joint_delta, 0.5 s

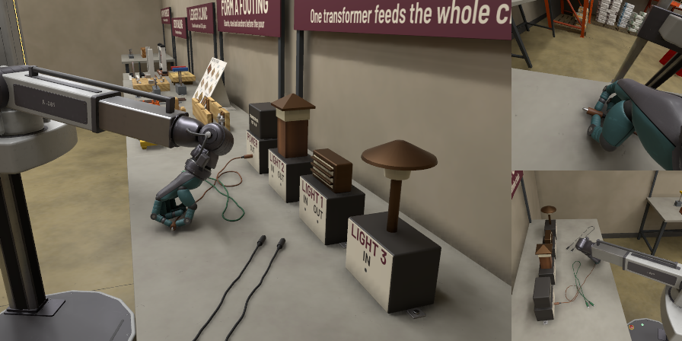R joints 18 82 195 -28 -106 167, 593 -298 853, 10 -36 -93, -99 -2 -10, 0, tips 17 37 104, 22 57 103, 7 33 80, -8 30 72, -16 31 63. Torso joints 639. Base. Camera 876 -1189 1309, -10 94 -33, 100 10 -2

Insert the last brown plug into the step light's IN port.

R484517497459531396501t501506496i499494497m500498492r500498493l500500495 B500500500
